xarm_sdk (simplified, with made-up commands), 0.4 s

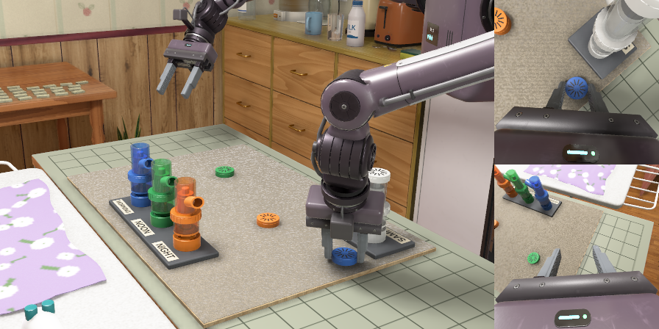R 649 -229 1025, 44 55 -71, 78 -63 0, 58. L 404 314 888, -15 -35 -93, -92 39 0, 40. Base. Camera 689 1191 1371, -14 -93 -35, -99 14 1
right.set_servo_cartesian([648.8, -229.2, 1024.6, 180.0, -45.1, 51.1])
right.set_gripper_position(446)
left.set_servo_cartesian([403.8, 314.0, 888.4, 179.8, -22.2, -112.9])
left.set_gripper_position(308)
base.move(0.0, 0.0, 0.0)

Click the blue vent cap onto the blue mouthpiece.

right.set_servo_cartesian([648.4, -229.0, 1024.9, 180.0, -45.1, 51.1])
left.set_servo_cartesian([427.0, 293.4, 925.5, 179.9, -22.2, -106.4])
left.set_gripper_position(232)
